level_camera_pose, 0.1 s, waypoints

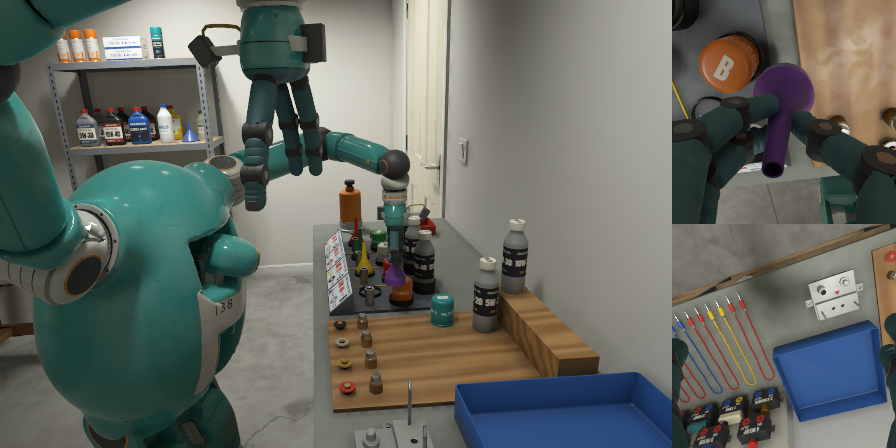R -53 80 432, 0 100 0, 22 0 98, 126, tips 0 -75 146, 12 74 147, -12 74 147. L 130 414 1048, 0 100 1, -16 1 -99, 5, tips 0 12 145, 12 -12 146, -12 -9 146. Base. Camera 572, -1 29 96, 100 4 0
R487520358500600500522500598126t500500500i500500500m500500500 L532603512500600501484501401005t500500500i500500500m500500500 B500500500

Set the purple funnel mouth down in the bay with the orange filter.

L527601523499600500482500402000t500493497i500506498m500505498
